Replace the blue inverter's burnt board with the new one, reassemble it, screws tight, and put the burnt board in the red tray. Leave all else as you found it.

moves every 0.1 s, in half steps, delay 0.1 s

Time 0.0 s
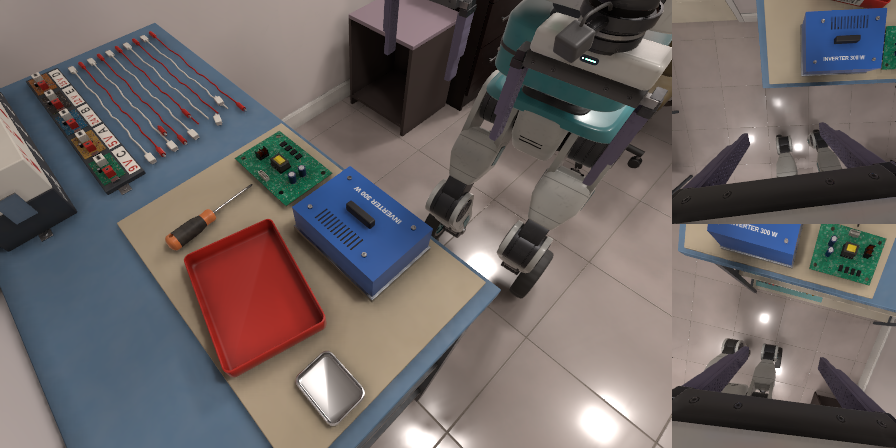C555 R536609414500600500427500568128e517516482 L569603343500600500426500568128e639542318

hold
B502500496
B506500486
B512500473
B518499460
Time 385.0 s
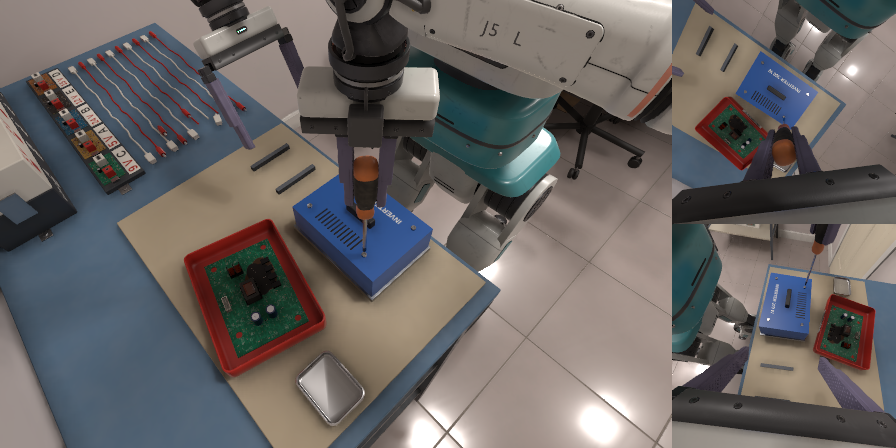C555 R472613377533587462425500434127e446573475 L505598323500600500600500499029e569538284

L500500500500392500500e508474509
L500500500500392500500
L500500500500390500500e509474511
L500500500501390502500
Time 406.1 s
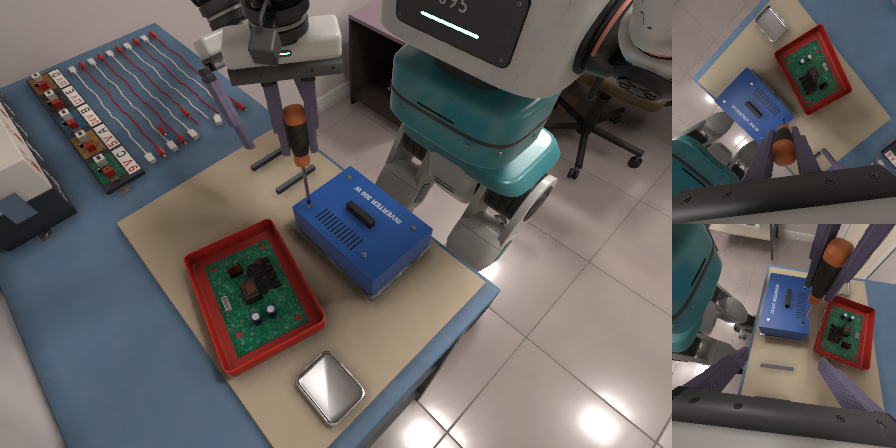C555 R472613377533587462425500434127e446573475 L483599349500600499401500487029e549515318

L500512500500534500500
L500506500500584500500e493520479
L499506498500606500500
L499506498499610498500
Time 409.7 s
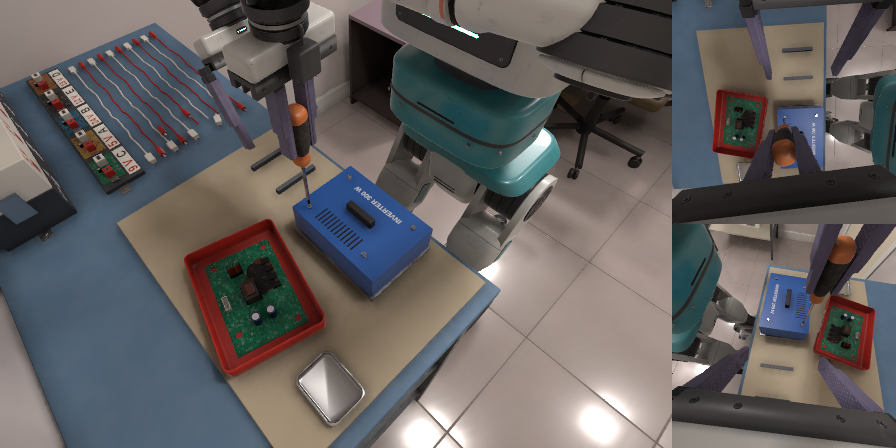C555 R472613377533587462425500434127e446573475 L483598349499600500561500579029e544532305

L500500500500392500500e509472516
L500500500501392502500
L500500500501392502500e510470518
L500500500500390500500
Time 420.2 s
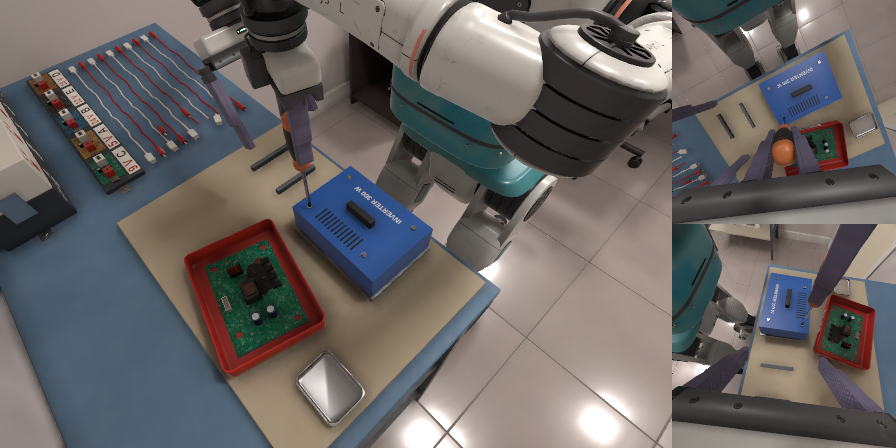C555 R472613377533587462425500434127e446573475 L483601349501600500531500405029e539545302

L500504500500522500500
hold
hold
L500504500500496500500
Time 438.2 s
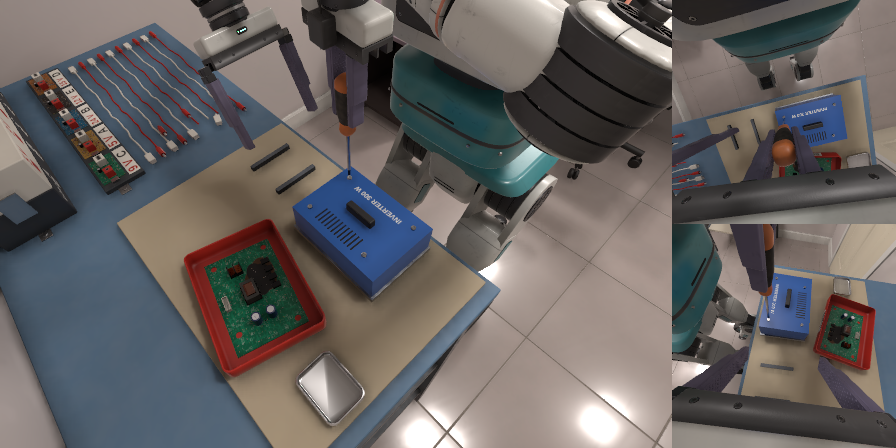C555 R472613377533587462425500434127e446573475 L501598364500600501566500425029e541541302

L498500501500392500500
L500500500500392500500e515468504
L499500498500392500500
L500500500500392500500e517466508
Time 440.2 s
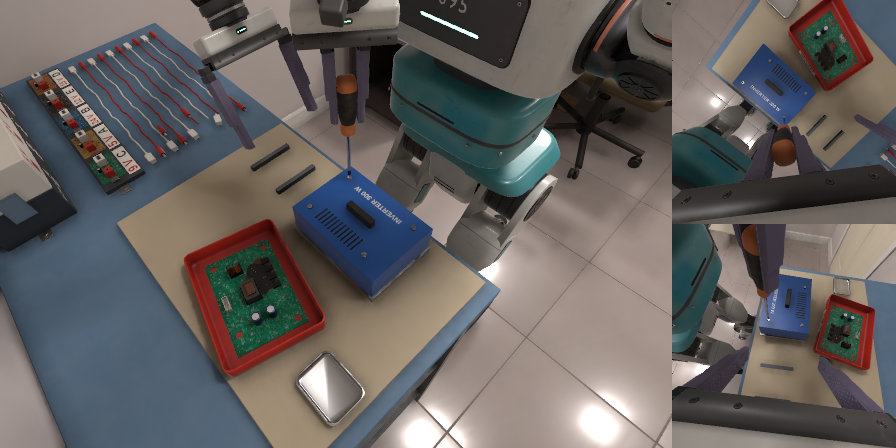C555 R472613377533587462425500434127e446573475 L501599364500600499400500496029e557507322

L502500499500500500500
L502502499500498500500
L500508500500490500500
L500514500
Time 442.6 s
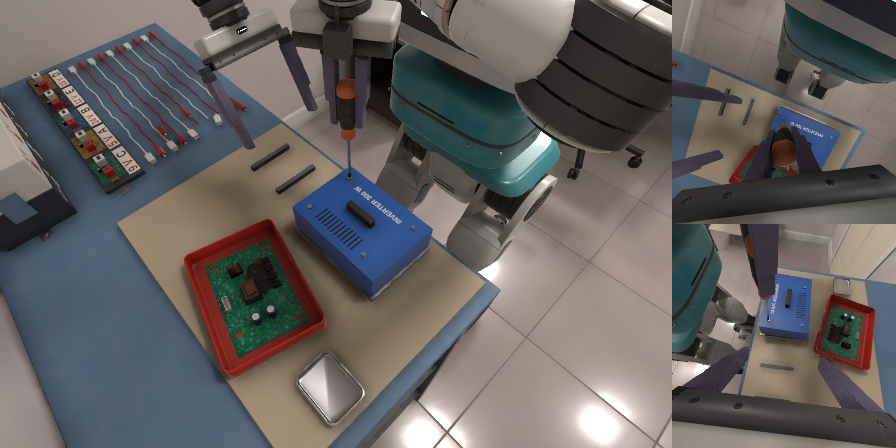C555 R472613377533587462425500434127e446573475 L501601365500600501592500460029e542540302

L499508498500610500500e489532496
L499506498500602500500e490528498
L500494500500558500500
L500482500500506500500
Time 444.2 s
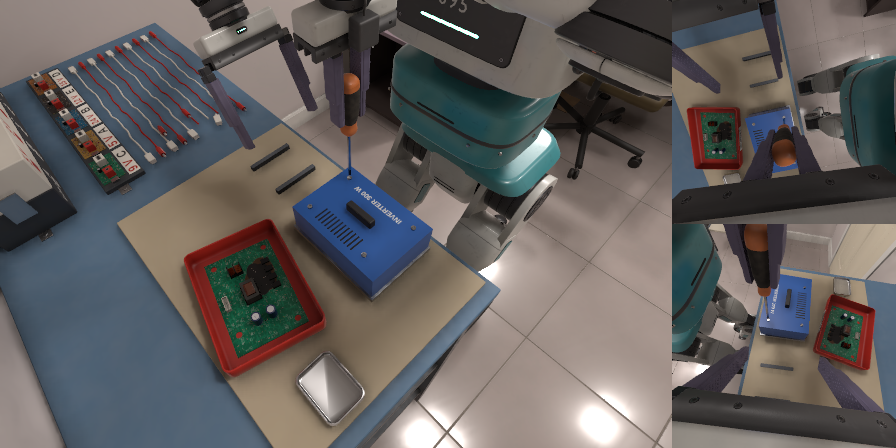C555 R472613377533587462425500434127e446573475 L501599365499600501580500560029e547529304

L500500500500392500500e517462519
L500500500500392500500
L500500500500392500500e517462525
L499500498500392500500
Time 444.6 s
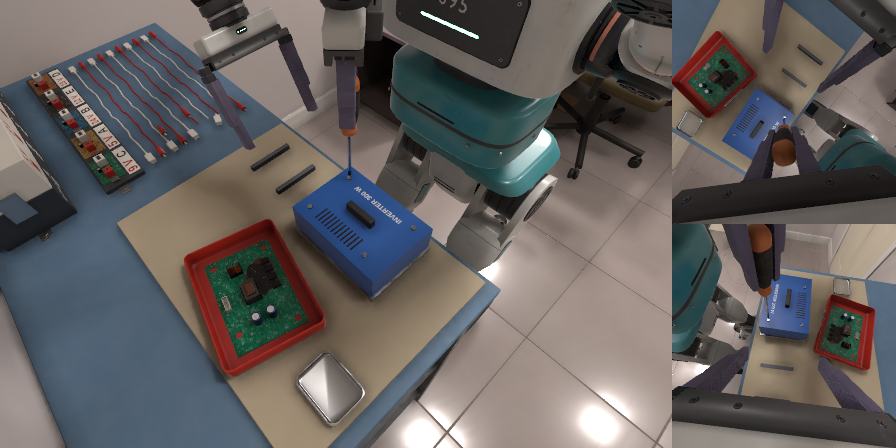C555 R472613377533587462425500434127e446573475 L501599365499600500498500600029e550521308

L499500498500392500500e517464530
L500500500500392500500
L501500502501390502500e517464534
L500500500501390502500
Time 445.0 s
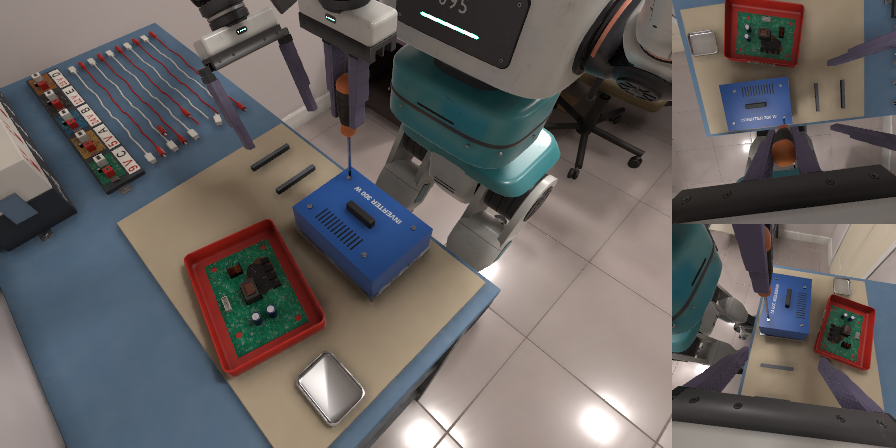C555 R472613377533587462425500434127e446573475 L501599364500600499425501566029e554513315

L500500500502392499500
L500500500502400499500e509482525
L500500500500438500500
hold
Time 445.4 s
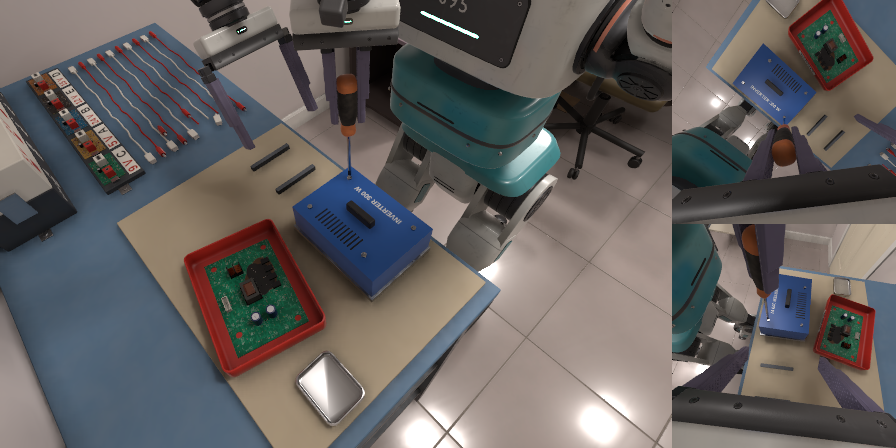C555 R472613377533587462425500434127e446573475 L501599364500600500401500490029e557507322

hold
L500500500500500500500
hold
L500502500500498500500
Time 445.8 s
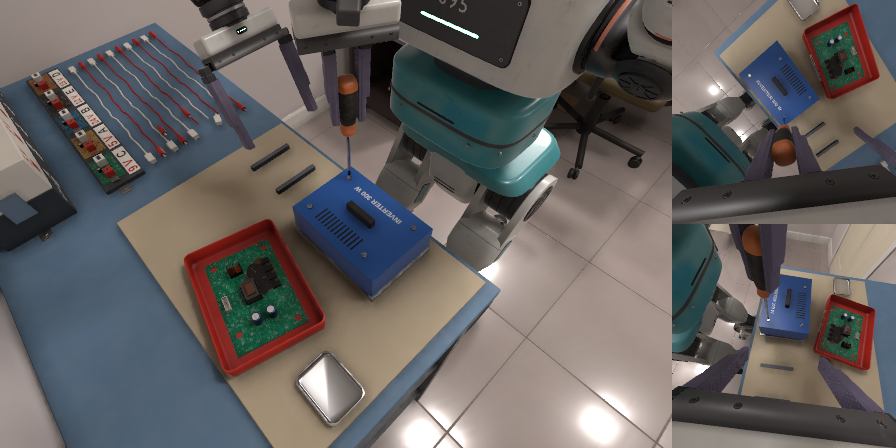C555 R472613377533587462425500434127e446573475 L501599364500600499402500481029e557506322

L500510500500490500500
L500516500
L500510500498532501500
L500506500500580500500
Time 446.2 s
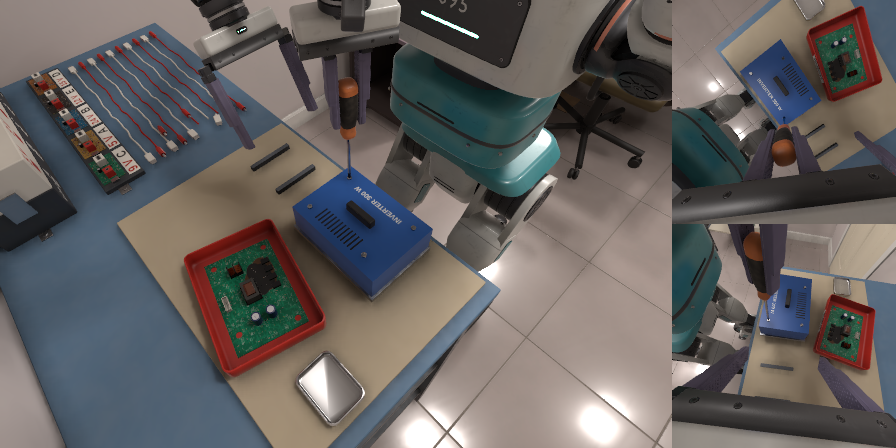C555 R472613377533587462425500434127e446573475 L501601365500600499402500480029e557506323

L499506498500602500500
L499506498500604500500e483536461
L499506498500604500500
L499506498500606500500e484536468
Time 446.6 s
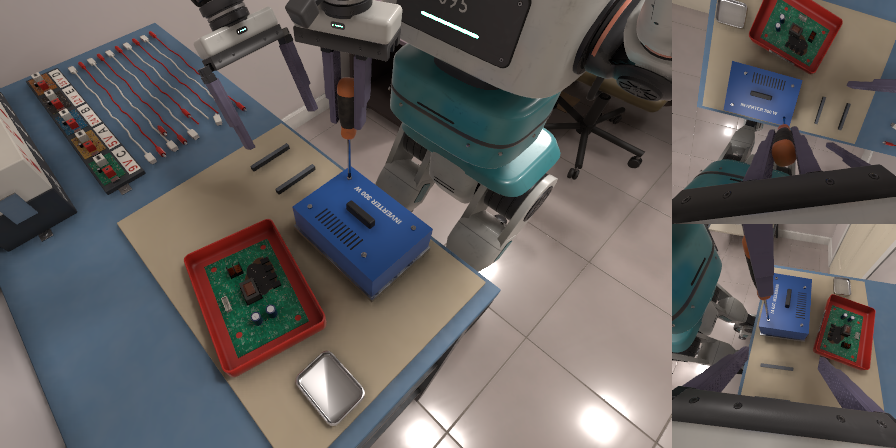C555 R472613377533587462425500434127e446573475 L501601365499600499414500552029e553513315

L499506498500606500500
L499506498500606500500
L499506498500606500500e483538477
L499506498500604500500
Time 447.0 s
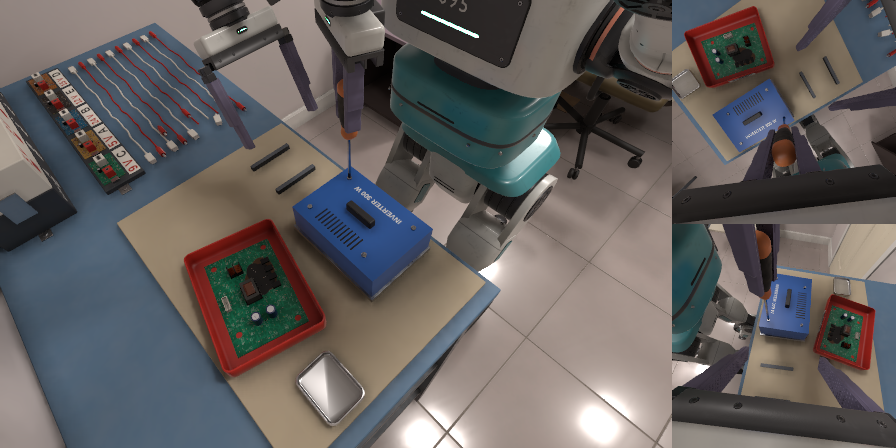C555 R472613377533587462425500434127e446573475 L501601365499600500478500598029e550521308

L500506500500604500500
L500506500500606500500e485536485
L500506500500606500500
L500506500500606500500
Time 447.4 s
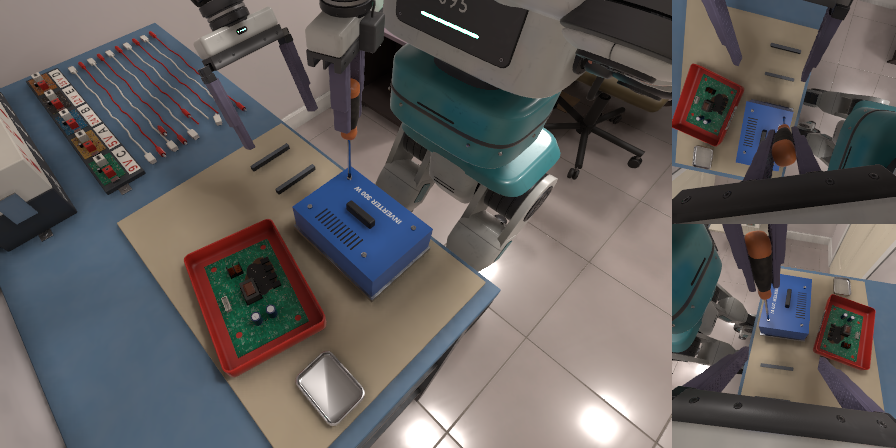C555 R472613377533587462425500434127e446573475 L501601365499600500554500584029e547528305

L499506498500606500500e486534489
L499506498500606500500
L500506500500606500500
L500506500500598500500e489528496
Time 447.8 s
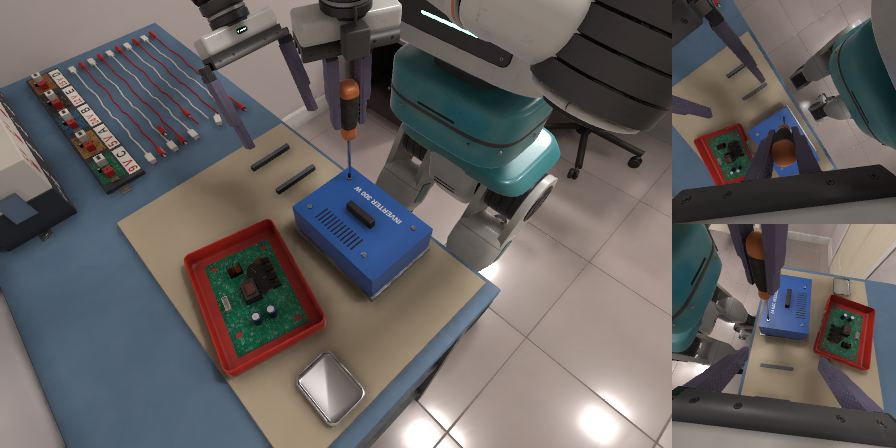C555 R472613377533587462425500434127e446573475 L501601365499600501596500530029e544536302

L500506500500562500500
L500506500500524500500
hold
hold
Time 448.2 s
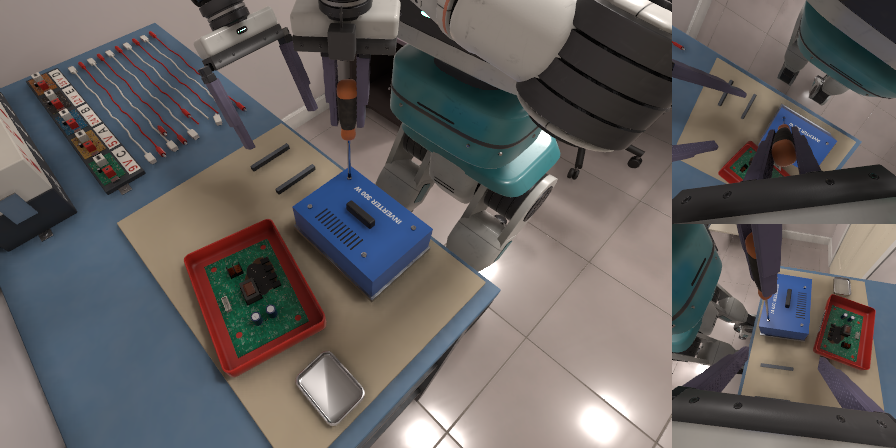C555 R472613377533587462425500434127e446573475 L501601365500600501599500484029e542539302

L500506500500538500500
L500506500500568500500
L499506498500550500500
hold
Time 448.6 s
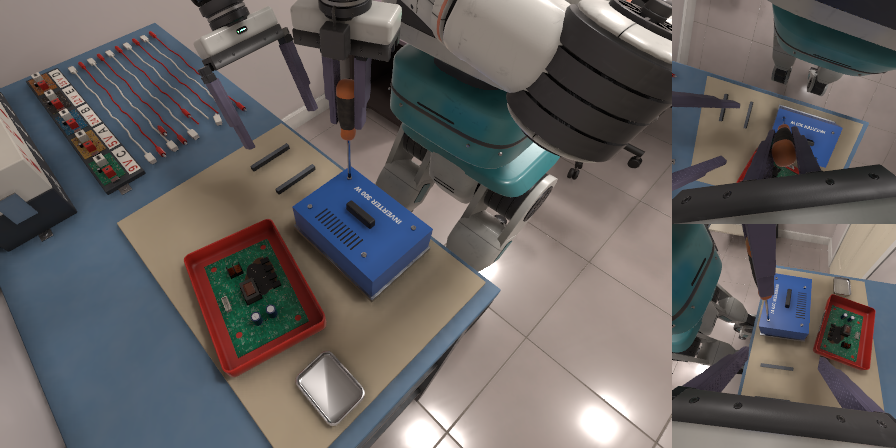C555 R472613377533587462425500434127e446573475 L501601365500600501591500457029e541541301

hold
L500504500500496500500
L500500500500488500500
L500478500500490500500
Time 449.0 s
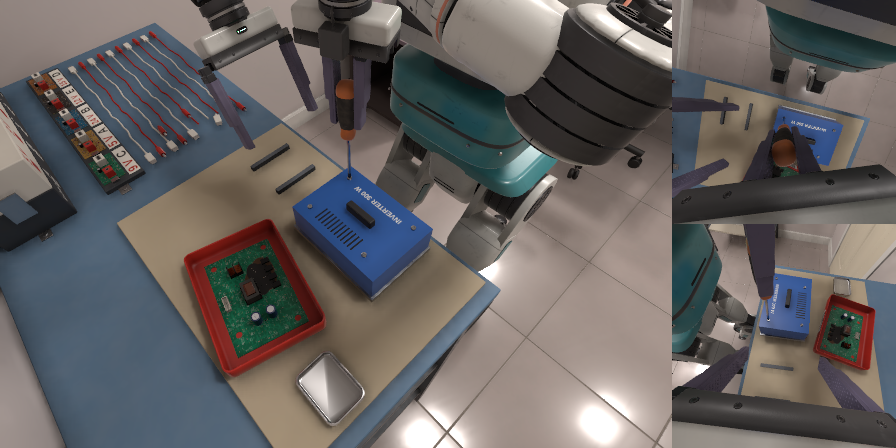C555 R472613377533587462425500434127e446573475 L501601365500600501591500458029e541542301

L499458498
L500466500e506480504
Le503488503
hold
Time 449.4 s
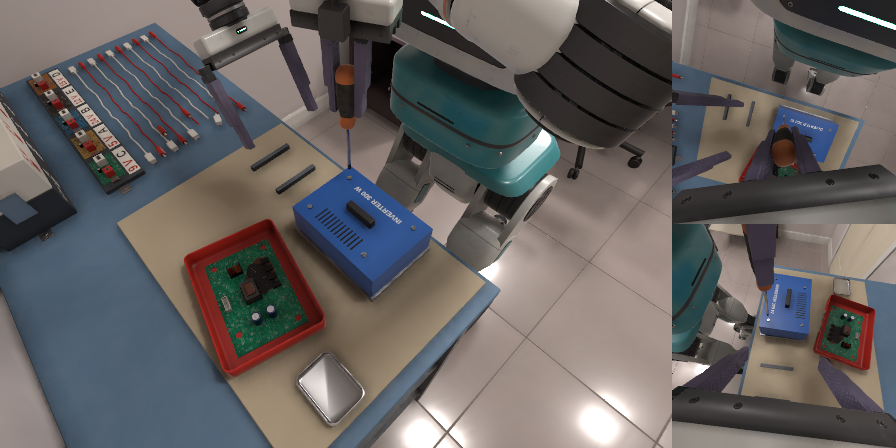C555 R472613377533587462425500434127e446573475 L501595365500600501592500460029e542539302

hold
L502488490504508509500
L505476482508518518500
L507478477511522519500
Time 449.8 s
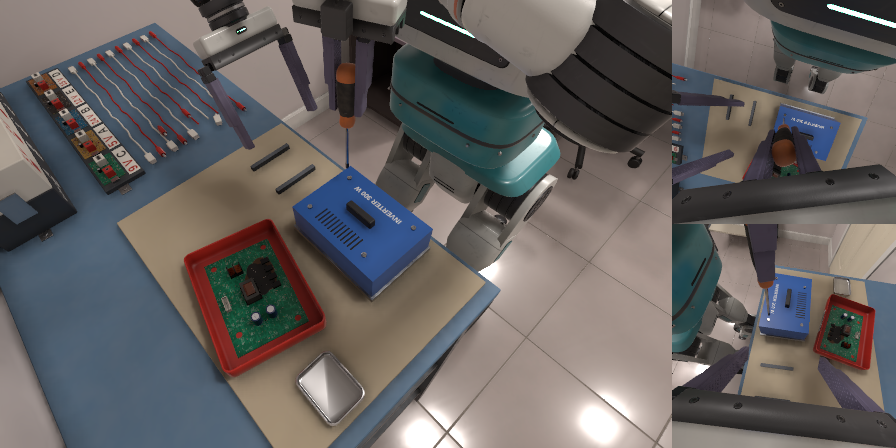C555 R472613377533586462425500434127e446573475 L501594364497600502591503458029e544538301

L505486476512520517500
L502494475512520517500
L501498473512522519500
L501504471512522519500
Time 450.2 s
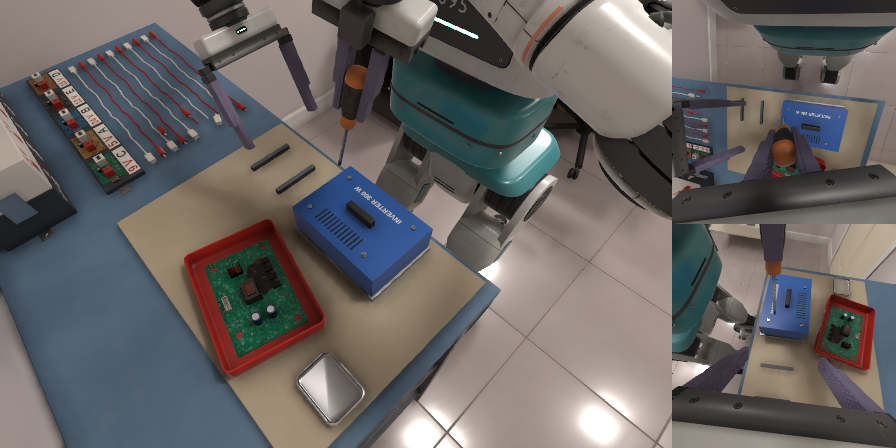C555 R472613377533586462425500434127e446573475 L502590358482597514579523444029e553543290

R501498497500500500460 L500508470513520516500
R508490488497502497460 L498512470515520515500
R519480474493506494460 L495514469515520515500
R534466453487510490460 L493516468515520515500
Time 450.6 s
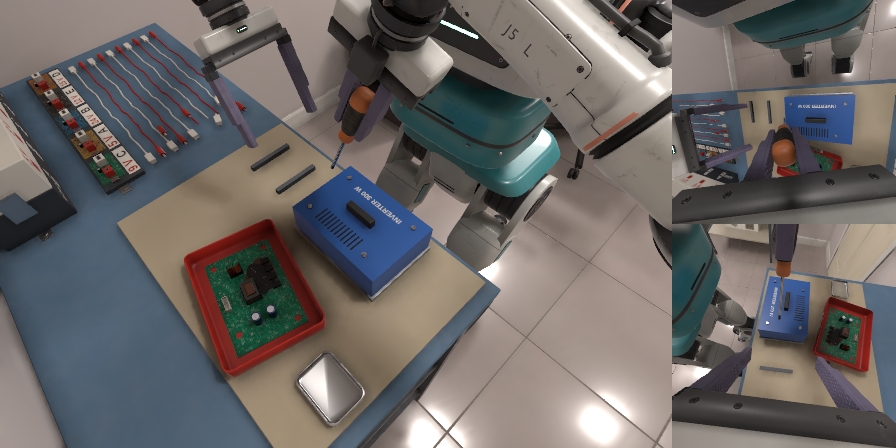C555 R473611375534585460424500435107e446573475 L502593351473592528566539435029e565555280

R544452435479514487462 L490518467515522515500e552550480
R550444428476516484500e490494478 L488520468517522514500
R550444428477516482500 L486518467517520514500
R548458429479514483500 L486516467517520514500
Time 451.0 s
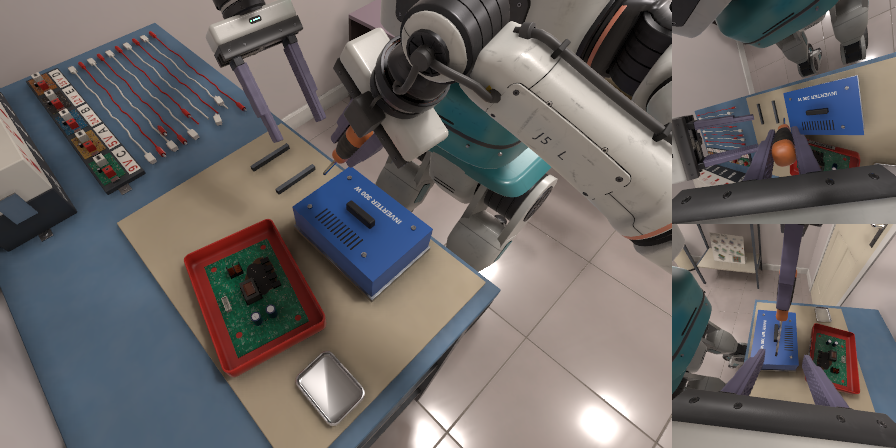C555 R483600361537574444417499444059e444573469 L499596344469584545549555432029e577567275

R546478430482512488500 L485516470518518512500
R541506434488508492500 L489508481511512506500
R536528443494504496500
R526534458 L500500500498500501500
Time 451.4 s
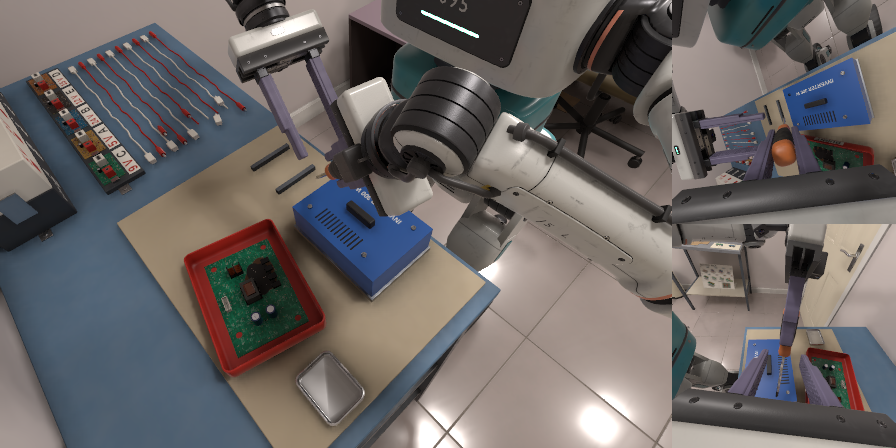C555 R493598345538565434413500450058e441575459 L497599339469576557538565434029e582575274

R516528471
R509518481
R506512489
hold
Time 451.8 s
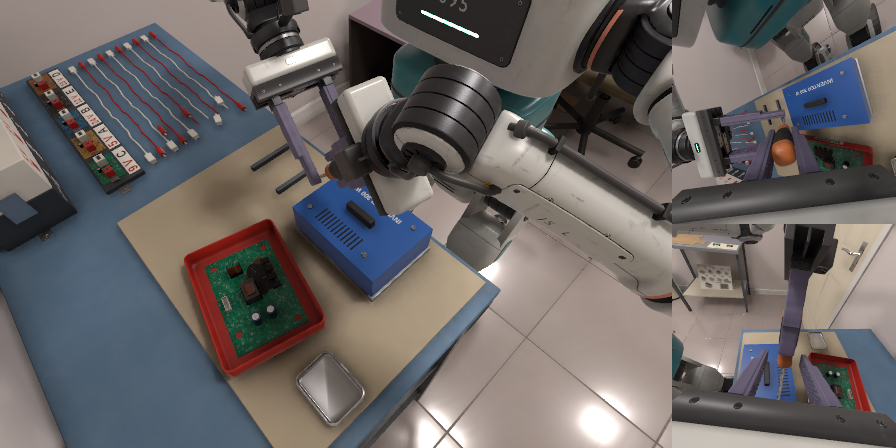C555 R496603340538565434413500451058e439578450 L497599339469577556538564433029e582575274

hold
R500500500500500500460
R500500500500500500460
R500500500500500500460
hold
R500500500500500500460
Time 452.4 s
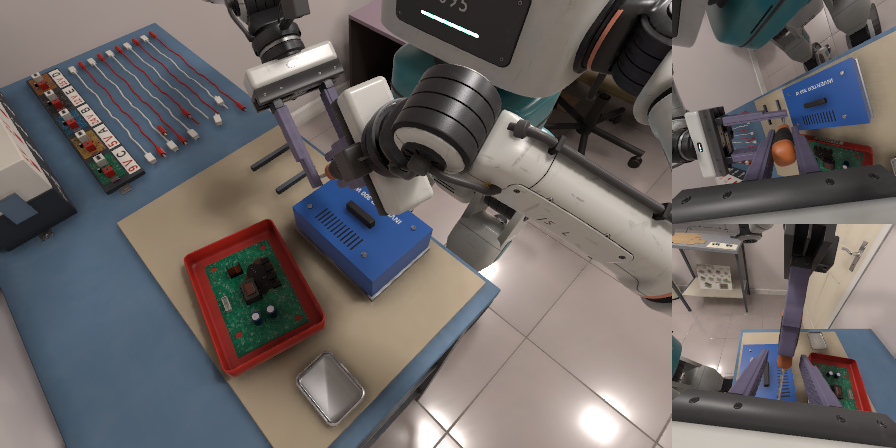C555 R496604339538565433413500451048e439579450 L497599339469577556538564433029e582575274

R501500502500500500473
hold
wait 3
L499500498500500500529
hold
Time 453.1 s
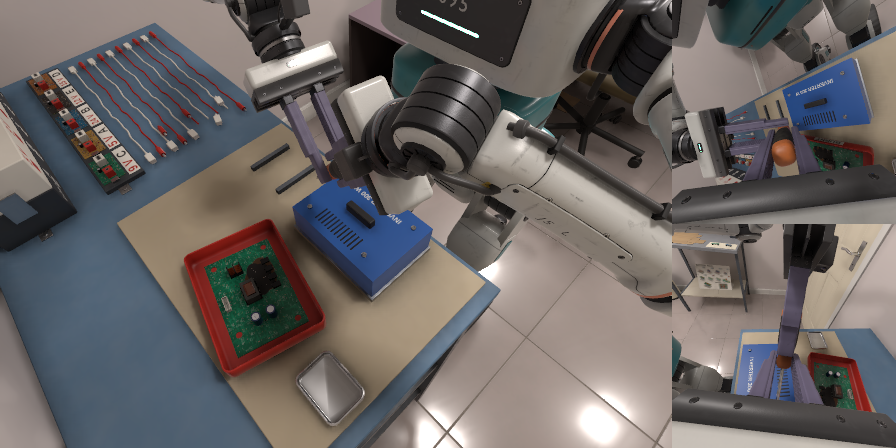C555 R496604339537565433413500451026e439579450 L497599339469577556538564433029e582575274

hold
hold
hold
hold
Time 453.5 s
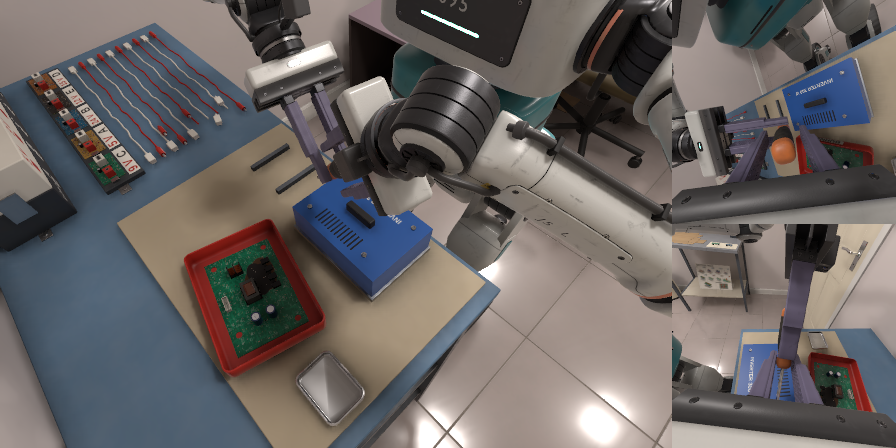C555 R496604339537565434413500451026e439579450 L497599339469577556538564433058e582575274

L503494497
L507484491
L512468477
L520452465
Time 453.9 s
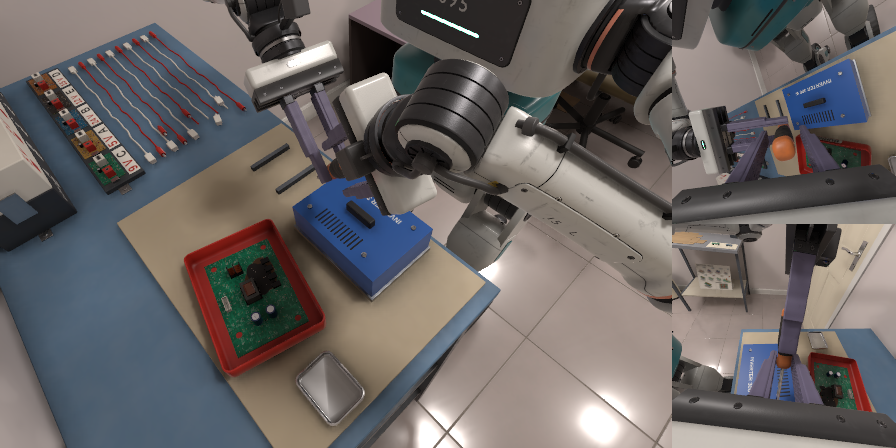C555 R496604339537565433413500451026e440579450 L498597337469577556538564433058e583575274

L525442457
L527438456
R494502501502502499500 L523448462
R481506502505508502500 L515464474
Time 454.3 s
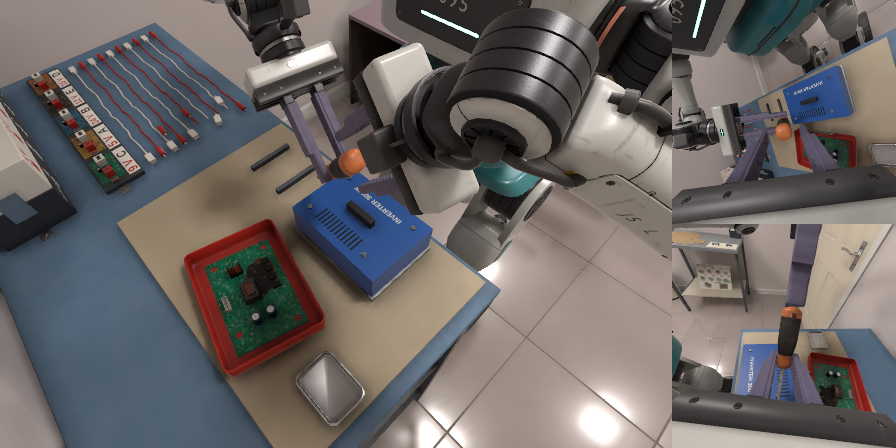C555 R496604339537565433413500451026e439579450 L503584328469577556538564433058e587570273

R466512506509518505500 L507480486
R449520509514526507500 L501492493
R441524510518530507500 L502498499
R439524511520530506500e497478497
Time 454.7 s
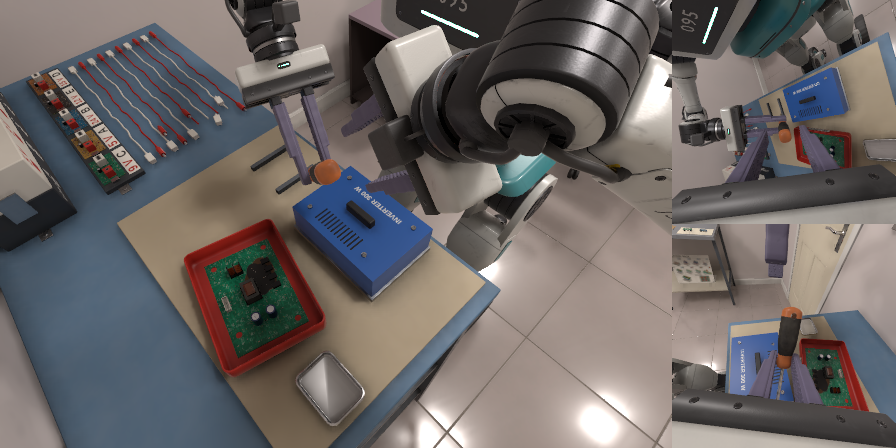C555 R487608341525571435406500465026e439577451 L504580325469577556538564433058e587568273

R438524514520530506500
R438524514522532506500
R440526513521532504500
R440526513520532502500
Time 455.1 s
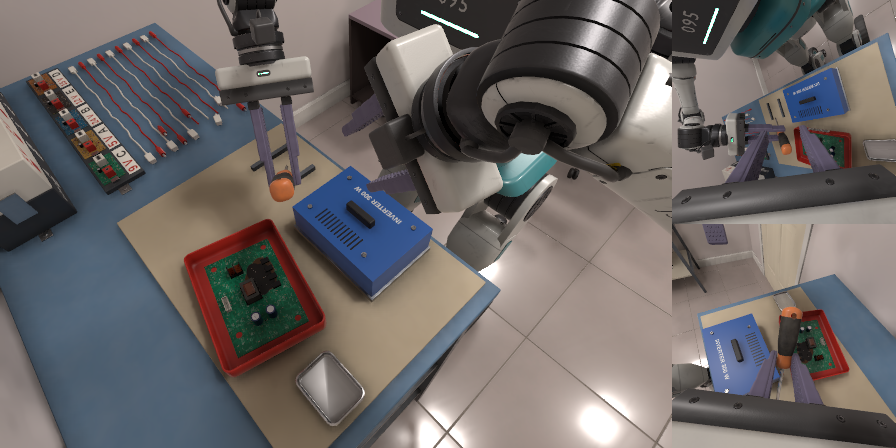C555 R475612343509581442401500485026e439573450 L504580325469577556538564433058e587568273

R439524516520530502500
R442526517520530500500
R444526516519532498500
R444526516521532498500
